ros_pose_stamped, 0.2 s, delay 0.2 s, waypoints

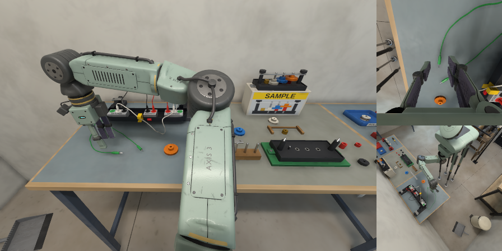R 633 288 79, 1 -6 -100, 100 6 0, 40. Base. Head 0 38. Camera 242 0 442, 79 0 -61, 0 -100 0
pose: {position: {x: 0.6335, y: 0.2884, z: 0.0791}, orientation: {x: 0.685, y: 0.728, z: -0.020, w: 0.022}}
gripper: {position: 0.0397}
base: {forward: 0.0000, left: 0.0000, turn_left: 0.000}
head: {pan: -0.001, tilt: 0.661}

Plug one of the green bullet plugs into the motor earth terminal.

pose: {position: {x: 0.6335, y: 0.2884, z: 0.0751}, orientation: {x: 0.685, y: 0.728, z: -0.019, w: 0.021}}
gripper: {position: 0.0237}
base: {forward: -0.0001, left: -0.0005, turn_left: 0.000}
